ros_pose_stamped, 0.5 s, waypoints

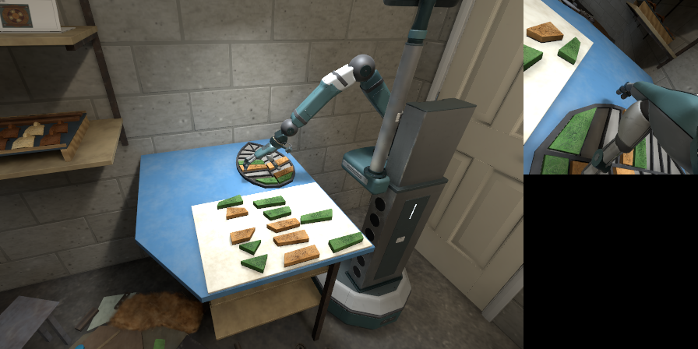R 216 565 60, 1 0 -100, 28 96 0, 96, tips 15 -31 111, 21 124 111, 4 125 112. Base. Camera -766 914 711, 79 -28 -54, -32 -95 2
pose: {position: {x: 0.2156, y: 0.5652, z: 0.0598}, orientation: {x: 0.142, y: 0.990, z: -0.001, w: 0.003}}
gripper: {position: 0.0960}
thumb: {thumb_x: 0.0149, thumb_y: -0.0313, thumb_z: 0.1112}
index: {index_x: 0.0213, index_y: 0.1244, index_z: 0.1113}
middle: {middle_x: 0.0040, middle_y: 0.1254, middle_z: 0.1125}
base: {forward: 0.0000, left: 0.0000, turn_left: 0.000}

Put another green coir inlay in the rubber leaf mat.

pose: {position: {x: 0.0708, y: 0.5922, z: 0.0514}, orientation: {x: 0.023, y: 1.000, z: 0.001, w: 0.000}}
thumb: {thumb_x: 0.0148, thumb_y: -0.0313, thumb_z: 0.1112}
index: {index_x: 0.0213, index_y: 0.1245, index_z: 0.1112}
middle: {middle_x: 0.0041, middle_y: 0.1255, middle_z: 0.1124}
